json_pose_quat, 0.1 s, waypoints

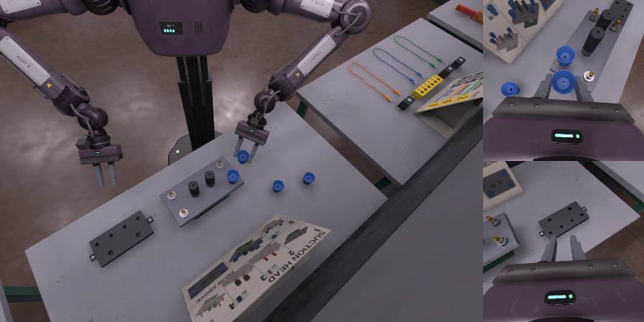R 476 -291 159, 74 3 -68, 4 -100 0, 26. L 415 163 149, 58 -38 -72, -54 -84 1, 44. Base. Camera 843 54 923, -47 12 -88, 13 99 6
{"right": {"position": [0.476, -0.291, 0.159], "rotation": [0.008, -0.915, -0.016, -0.402], "gripper": 0.026}, "left": {"position": [0.415, 0.163, 0.149], "rotation": [0.110, 0.889, -0.262, 0.358], "gripper": 0.044}, "base": [0.000, 0.000, 0.000]}

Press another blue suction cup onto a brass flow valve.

{"right": {"rotation": [0.010, -0.915, -0.019, -0.402]}, "left": {"position": [0.408, 0.082, 0.153], "rotation": [0.150, 0.852, -0.341, 0.368], "gripper": 0.034}, "base": [0.000, 0.000, -0.001]}
